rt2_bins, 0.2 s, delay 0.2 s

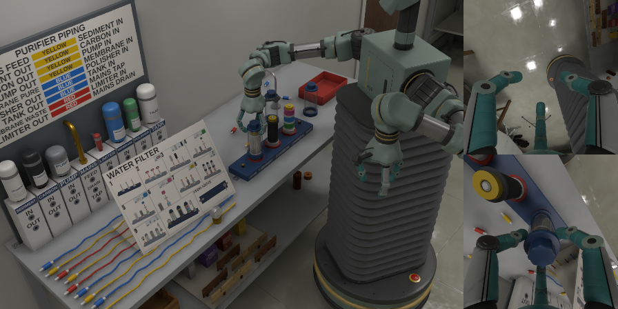R 511 -156 971, -1 -1 -100, 63 78 -1, 52, tips 0 -32 146, 31 17 146, -29 18 146. L 346 434 1121, 1 0 -100, 64 -77 1, 69, tips 0 43 147, 37 -21 147, -37 -21 147. Base. Camera 972 1310 2017, -19 -77 -60, -96 29 -6

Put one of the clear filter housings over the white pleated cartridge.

0 128 128 128 128 128 128 144 128 127 128 129 129 128 128 128 128 128 128 128 128 128 128 130 128 128 128 128 128 128 128 128 128 128 128 128
